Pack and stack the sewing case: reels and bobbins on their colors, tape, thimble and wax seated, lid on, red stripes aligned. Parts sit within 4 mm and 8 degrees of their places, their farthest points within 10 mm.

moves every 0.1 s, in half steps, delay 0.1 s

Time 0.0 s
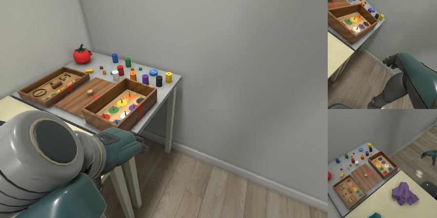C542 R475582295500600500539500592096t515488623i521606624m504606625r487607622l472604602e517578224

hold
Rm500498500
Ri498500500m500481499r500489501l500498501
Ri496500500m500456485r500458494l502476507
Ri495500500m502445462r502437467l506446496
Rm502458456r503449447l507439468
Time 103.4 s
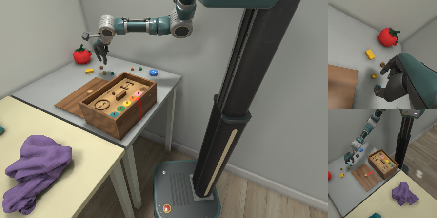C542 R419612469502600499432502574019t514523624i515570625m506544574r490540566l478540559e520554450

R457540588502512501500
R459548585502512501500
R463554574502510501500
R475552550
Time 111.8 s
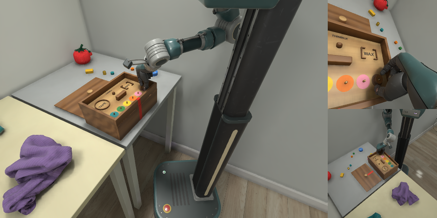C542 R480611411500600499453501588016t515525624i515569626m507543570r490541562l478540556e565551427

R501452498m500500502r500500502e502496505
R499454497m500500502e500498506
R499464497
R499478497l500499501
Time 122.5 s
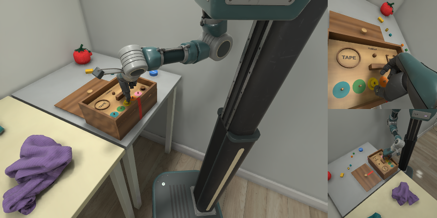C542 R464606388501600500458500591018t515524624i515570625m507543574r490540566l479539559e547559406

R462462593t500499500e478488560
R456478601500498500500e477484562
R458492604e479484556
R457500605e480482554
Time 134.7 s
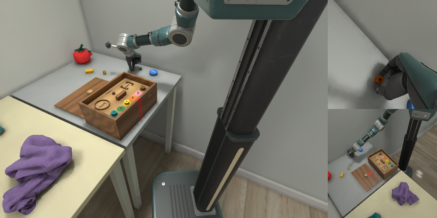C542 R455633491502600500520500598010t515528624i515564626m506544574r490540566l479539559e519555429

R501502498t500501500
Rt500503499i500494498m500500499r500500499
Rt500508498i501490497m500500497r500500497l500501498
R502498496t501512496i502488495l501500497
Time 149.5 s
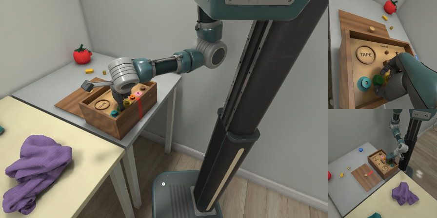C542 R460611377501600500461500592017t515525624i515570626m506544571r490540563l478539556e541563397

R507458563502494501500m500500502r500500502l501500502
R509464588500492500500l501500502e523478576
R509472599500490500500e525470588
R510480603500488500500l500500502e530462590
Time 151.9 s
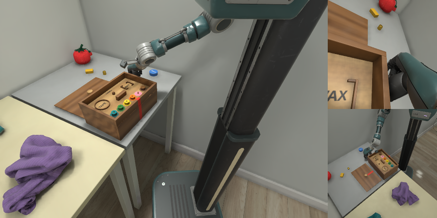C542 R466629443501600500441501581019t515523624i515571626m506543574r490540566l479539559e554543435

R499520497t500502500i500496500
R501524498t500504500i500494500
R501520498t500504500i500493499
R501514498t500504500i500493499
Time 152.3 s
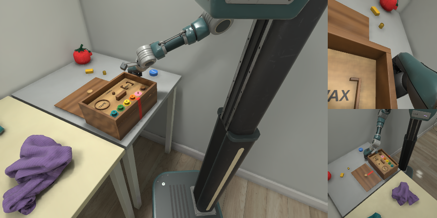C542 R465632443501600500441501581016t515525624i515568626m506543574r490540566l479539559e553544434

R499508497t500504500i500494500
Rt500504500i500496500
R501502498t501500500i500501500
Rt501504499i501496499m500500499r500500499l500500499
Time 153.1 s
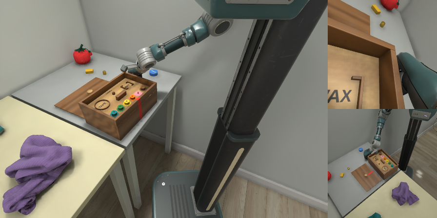C542 R465634443501600500441501581007t515530624i516560625m506544572r490540563l479539557e552545433

R501500498m500500497r500500497e514524450
Rm500500497r500500497l500500498e512520455
Rm500500497r500500497l500500498
hold
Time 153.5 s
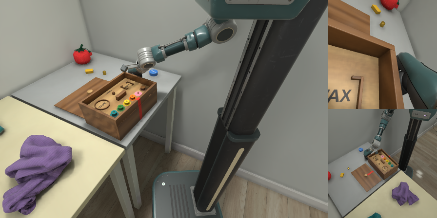C542 R465634443501600499441501581007t515530624i516561625m506544568r490540560l479540554e555549424

Ri501489496m500500497r500501497l500501498
R501502498
Ri501490497m500500497
R501496498m500501498r500501499l500501499
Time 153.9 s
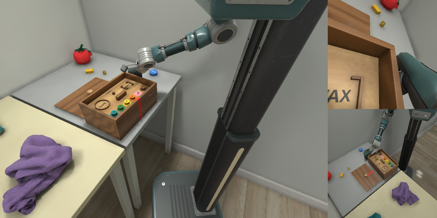C542 R465634443501600499441501581007t515530624i516560625m506544565r490541557l478540552e555550424

R501480498
R499458497
R499430497m500501499r499502499
R499410497
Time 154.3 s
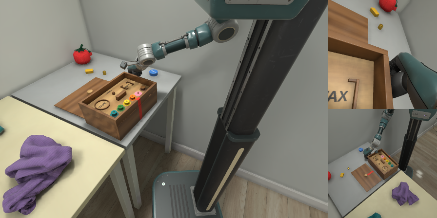C542 R465628443501600499441501581008t515530624i515561625m506545563r490541557l478541551e556548425

R501398498e521466534
R502398490e518470531
R506414464500504500500e515486506
R515434433500510500500e515508474
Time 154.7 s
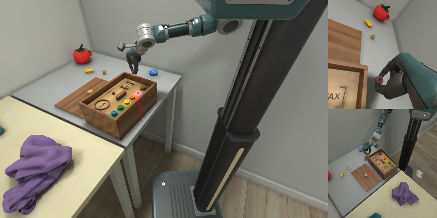C542 R465608442501600500441501581008t515530624i515561625m506546563r490543556l478541551e561543430

R520458409500514500500e512522449
R522478399500516500500e509530435
R524494395501516498500e506532427
R524506395501516498500e504530422
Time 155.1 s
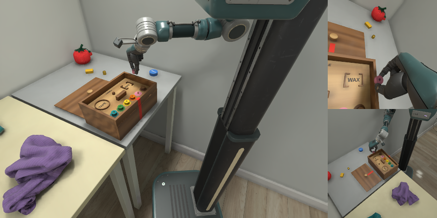C542 R470600423501600500449501586008t515530624i515561625m506546563r490543556l478541551e564546421

R521520401500514500500e502524432
R517532412500512500500e494516463
R512540440500508500500e490510487
R506538470498504499500
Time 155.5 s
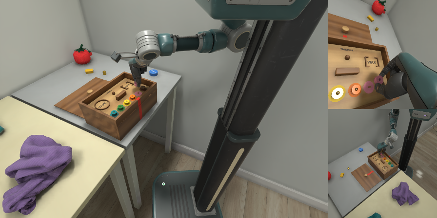C542 R474604404501600500458500591008t515530624i515561625m506546563r490543556l478541551e564551408

R503526488
hold
hold
hold
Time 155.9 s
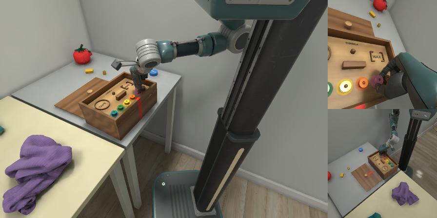C542 R475609402501600499459501591008t515530624i515561625m506546563r490543556l478541551e563552407

R500500500
R499502502
R499506502
R500510500
R501512498
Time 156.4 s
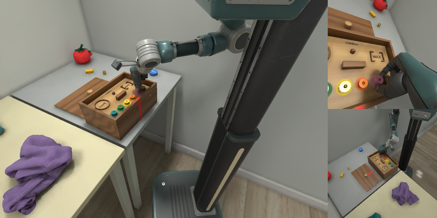C542 R475609402501600499459501591008t515530624i515561625m506546563r490543556l478541551e563552407

R501512498
R501512498
hold
R499502497
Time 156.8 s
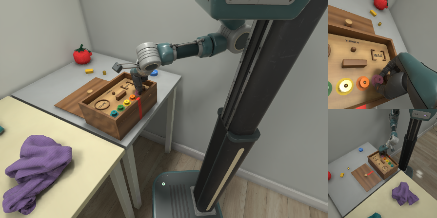C542 R475612402501600499458501591008t515530624i515561625m506546563r490543556l478541551e563552407

hold
hold
Rt500508498i501491498
R501502498t500503499i500497499
Rt500499500i500501500
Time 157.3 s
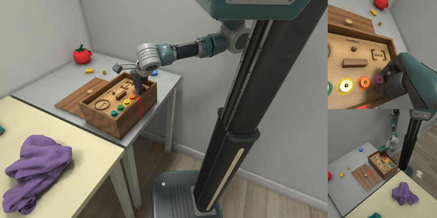C542 R475612402501600499459501591008t515530624i515561625m506546563r490543556l478541551e563552406

hold
Rt501498500i500502500
Ri500502500
Rt500495500i499506500m500500501r500500501l500500501
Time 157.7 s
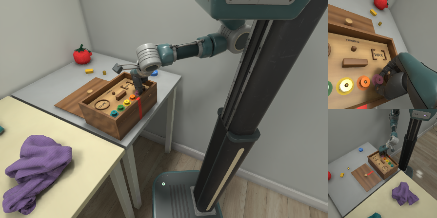C542 R475612402501600499459501591011t515528624i515562626m506546562r490543556l478541551e563552406

R499498497t500497500i500507500m500499505r500498504
R498486499i500507500m500498507r500499503l501498505
R499470502i500503500m500497506r500498506l500499503
R504454523500506500500t500494500i500505500m500500506r500500504l501497504
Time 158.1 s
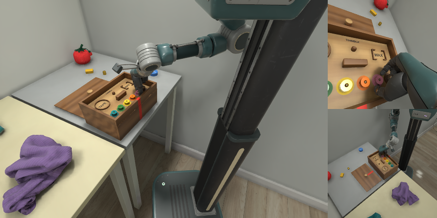C542 R475611402501600499459501591017t515525624i515569625m506544567r490541559l478541553e563552406

R508448549500514500500t500489500i500510500m500500505r500500504l501498503e509488521
R515460575500520500500t500484500i500514500r500500502l501499503e512484529
R519476592500524500500i500512500r500500502e512484529
R519492601500526500500r500500502e512486524
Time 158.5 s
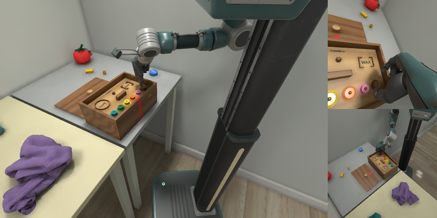C542 R476602412501600499466501594032t515515624i515580626m506543573r490541564l479538558e565550410

R519500601503526499500l500501501e506486522
R519508601503526499500r500499501e502490520
R519514601502526501500l500500501e499492519
R519520601500526500500e495496517
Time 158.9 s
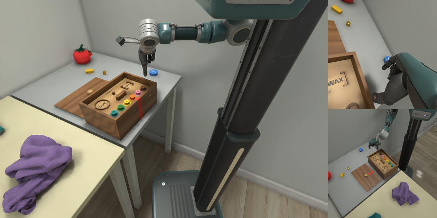C542 R480602433501600499484501599042t515508624i515586626m506543574r490541566l478539559e567547415

R518524598500526500500e489500517
R517530596503526499500e484504517
R517534596503524499500e479506520
R516540593502524501500e475508518
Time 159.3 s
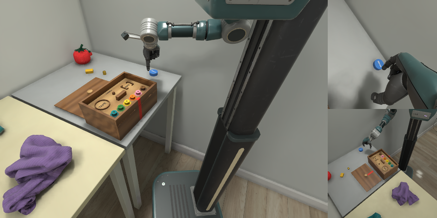C542 R484607454501600499503501600042t515508624i515586626m506543574r490540566l478539559e565547418

R517546589500524500500e469510518
R517554580500522500500e465512516
R512560570503518499500e462514515
R508558544503512499500
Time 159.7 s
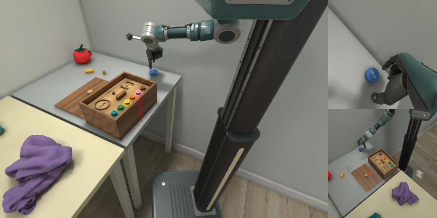C542 R487617473501600499520501598042t515508624i515586626m506543574r490540566l478539559e559549422

R504548521
R502528505500502500500
R501510498
hold
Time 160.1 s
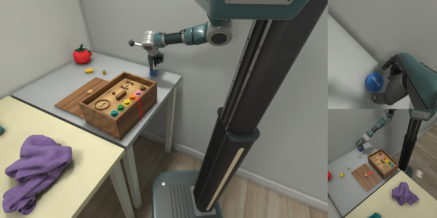C542 R489627480501600499525501597042t515508624i515586626m506543574r490540566l478539559e554551422

hold
R499510497
R499520497t500502500i500498500
R499522497t500505500i500496500
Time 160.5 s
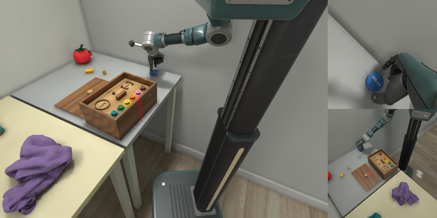C542 R489627479501600499525501597042t515508624i515586626m506543574r490540566l478539559e554551422

R501518498i500496500
R501514498t500504500i500495500
R501510498t500503500i500495500
Rt500503500i500495500
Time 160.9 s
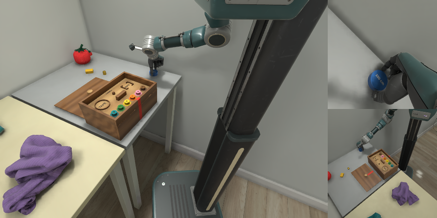C542 R489632479501600499525501597036t515512624i515582626m506543574r490540566l478539559e552552421

Rt500503500i500495500
Rt500504500i500495500
Rt500499500i500499500
R501496498t500506499i500494499m500500499r500500499l501500499
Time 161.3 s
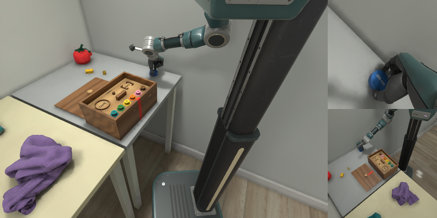C542 R489632479501600499525501597031t515514624i515577626m506543574r490540566l478539559e552552421

R501480498t501511498i501489498m500500497r500500497l501501497
R498460495t501515498i501486498
R489434478502496501500m500500497r500500497l501500497e520486508
R480420459500492500500t501515498i502485497m500500497r500500497l501500498e524484505
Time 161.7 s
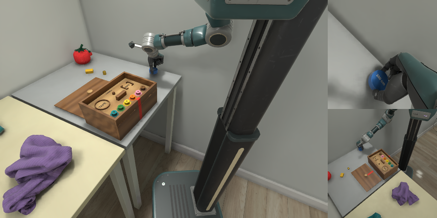C542 R488627479501600499525500597029t515516624i515576625m506543571r490540563l479540557e553552421

R468420435500488500500m500500497l500500498e520490499
R460430419500486500500m500500497r500500497l500500498e509500493
R455442408500482500500e500506489
R452450405500482500500m500500497r500501497l500501498e491508490
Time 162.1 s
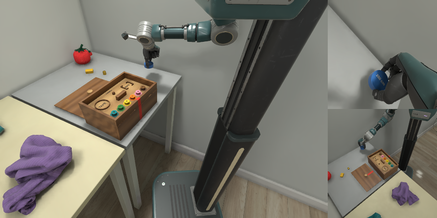C542 R482611465501600500516500599029t515516624i515575625m506543567r490540560l479539554e557550421

R451456402500482500500
R450460402500482500500m500500497r500501498l500501498
R450464400498480499500
R448470399498480499500e465520490
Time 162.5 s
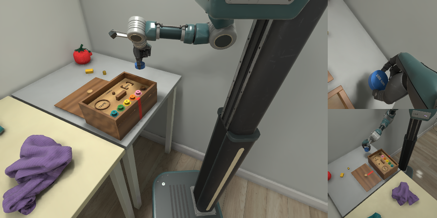C542 R472602445501600500503500600029t515516624i515575625m506543564r490541558l478541552e555552418

R449474397500480500500m500501499r500501499l500501499e460522488
R449478397500480500500e453524483
R450482395498480499500e450526475
R447486396498480499500m500501499r499501499e445524471
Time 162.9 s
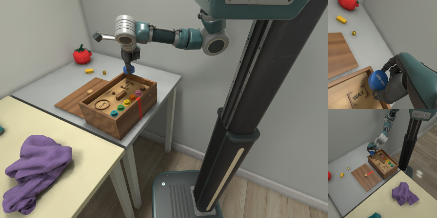C542 R461597424501600500489500599029t515516624i515575625m506544563r490542557l478541551e547557414

R447492396500480500500e445524466
R448498394500480500500e444522462
R450506395499480502500e445520460
R449512397499480502500e448516457
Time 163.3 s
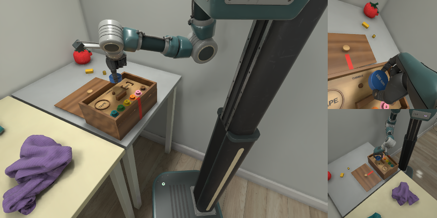C542 R451596403501600501475500597030t515516624i515575625m506545562r489542556l478542551e535562407

R453528403500482500500e453512457
R459542414498484499500
R474552442498488499500
R489550469
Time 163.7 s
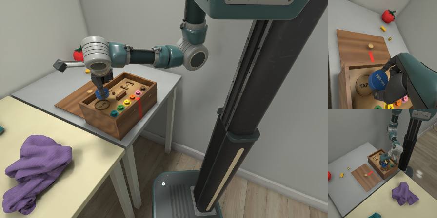C542 R441603384502600501463500593030t515516624i515575625m506545562r489542556l478542551e525565398

R497530490499498502500
R502510496
R503500499
hold
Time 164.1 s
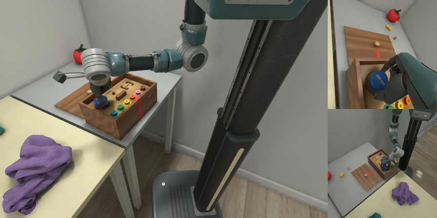C542 R441608382501600500461500592030t515516624i515575625m506545562r489542556l478542551e525565396

hold
hold
R503498499
hold
R503498499
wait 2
R503500499
R502504501
R502506501
R502508501
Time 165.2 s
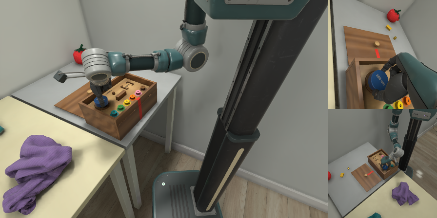C542 R441608382501600500461500592030t515516624i515575625m506545562r489542556l478542551e525565396

R501510498
R501510498
hold
R503500499
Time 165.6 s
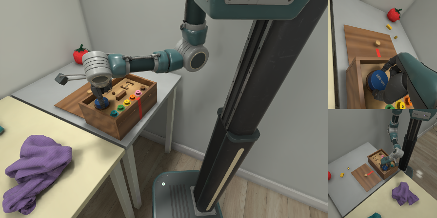C542 R441610382501600500461500592030t515516624i515575625m506545562r489542556l478542551e525565396

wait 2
R503500499t500508499i500493499
Rt501500500i500499500
Rt500499500i500501500
Rt500498500i500501500
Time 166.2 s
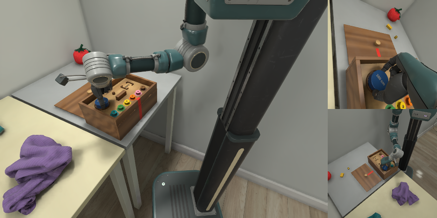C542 R441611382501600500461500592031t516514624i515576625m506545562r489542556l478542551e525565396

Rt500498500i501502500
Rt500497500i501502500
Rt500495500i500506500m500499504r500500503l500499503
Rt499497500i499506500m500498507r500499504
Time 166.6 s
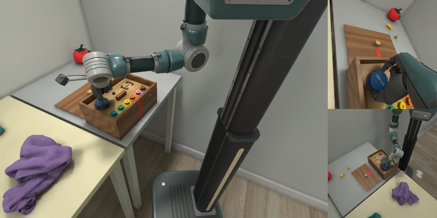C542 R441611382501600500461500592035t515512624i516579625m506545562r489542556l478542551e525565396

R503486499m500499508r500498507l501498506
R501468503t500503500i500498500m500500508r501498508l501498507
R496456526t500509500i500491500m500500506e491498522
R485454557500498500500t500513500i500488500r500500503
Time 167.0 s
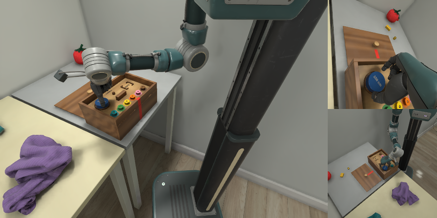C542 R441607383501600500461500592037t515511624i515582625m506544572r490540565l478539558e525565396

R479464584t500511500i500489500
R475478598500496500500t500504500i500495500
R475492604502496501500t500502500i500497500e495484565
R474500606502496501500t500498500e494482567
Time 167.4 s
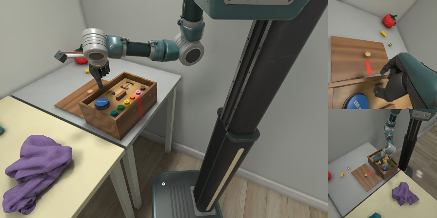C542 R436601401501600500459501591020t515522624i515571625m506543574r490540566l479539560e523564405

R474506606500496500500t500504499i500494499m500500499r500500499l500500499e495482560
R475508604500496500500t500502500i500499500m499500500r500501500l501500500e497480555
R475512604502496501500t500505499i500495499m500500499r500500499l500500499e495478554
R475516602501496503500t500500501i500502500m500500501r500500501l501500500
